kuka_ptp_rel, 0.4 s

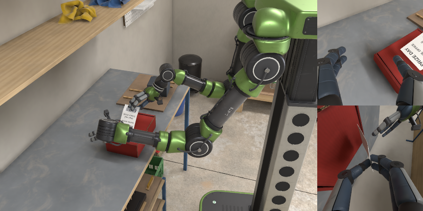R joints -10 -1 117 6 -85 -38, 588 -52 173, 71 61 -35, 8 42 90, 0, tips 0 -5 145, 12 7 146, -12 9 146. L joints 7 24 80 59 -105 32, 681 117 145, 56 -52 -64, -73 -68 -8, 110, tips 0 64 145, 12 -63 146, -12 -63 147. Torso joints 632. Base. Camera 265 1180 1026, 13 -82 -55, -99 -14 -2

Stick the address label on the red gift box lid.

R: PTP_REL {A1 -0.62, A2 -0.16, A3 -2.59, A4 -0.19, A5 0.87, A6 1.47}
R: SET_thumb({thumb_x 0.0, thumb_y -0.1, thumb_z 0.9})
R: SET_middle({middle_x 0.0, middle_y -1.0, middle_z -0.7})
L: GRIP(109.4)
